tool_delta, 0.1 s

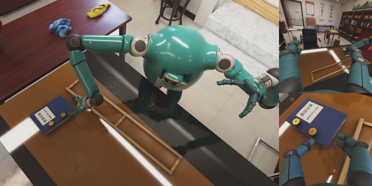R -307 1065 500, -70 71 10, 17 4 98, 59, tips 0 -38 145, 12 38 147, -12 38 147. L 421 623 363, -89 7 -45, -46 -6 89, 126, tips 0 75 145, 12 -74 147, -12 -74 147. Base. Camera 1904, 8 86 51, 100 -9 0

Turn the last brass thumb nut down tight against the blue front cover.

R491506502504502489501t500499500i500501500m500500500 L500500500 B500500500
